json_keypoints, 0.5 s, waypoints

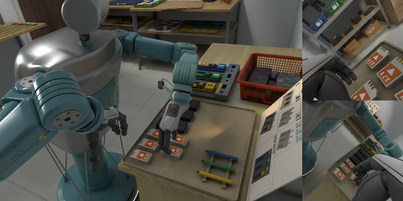R 449 -311 951, 0 -1 -100, -11 99 -1, 96, tips 15 -12 123, 21 106 124, 4 106 125. L 514 -107 804, 0 0 -100, 2 100 0, 47, tips 15 -16 124, 21 -77 126, 4 -78 126. Base. Camera 734 -608 1317, -40 74 -54, 90 42 -9
{"right": {"points": [449.7, -310.7, 1071.1, 455.4, -369.1, 951.5, 443.0, -253.8, 950.8], "thumb": [15.1, -12.1, 123.1], "index": [21.2, 105.7, 124.2], "middle": [4.1, 106.3, 125.3]}, "left": {"points": [514.2, -107.3, 924.0, 514.8, -73.5, 804.1, 513.6, -140.2, 803.9], "thumb": [14.7, -16.0, 124.5], "index": [21.0, -77.5, 125.6], "middle": [4.2, -78.0, 125.6]}, "base": [0.0, 0.0, 0.000]}

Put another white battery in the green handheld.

{"right": {"points": [449.7, -310.7, 1071.1, 455.3, -369.0, 951.4, 443.0, -253.7, 950.9], "thumb": [15.0, -12.0, 123.1], "index": [21.2, 105.6, 124.3]}, "left": {"points": [515.7, -108.3, 900.0, 516.6, -74.6, 780.1, 515.4, -141.5, 780.0], "thumb": [14.7, -17.6, 124.5], "index": [21.0, -76.0, 125.6], "middle": [4.2, -76.4, 125.6]}, "base": [0.1, -0.2, 0.000]}
